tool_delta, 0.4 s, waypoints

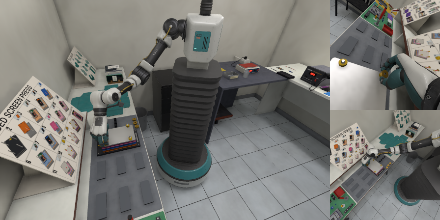R -289 616 549, 0 100 0, 8 0 -100, 16, tips 15 32 123, 24 62 124, 6 65 125, -10 40 63, -21 39 57. Base. Camera 702, 2 60 80, 100 -3 0

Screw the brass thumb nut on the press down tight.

R500501500500500562485t505533485i497484495m499480491r500500495l500500497 B500500500
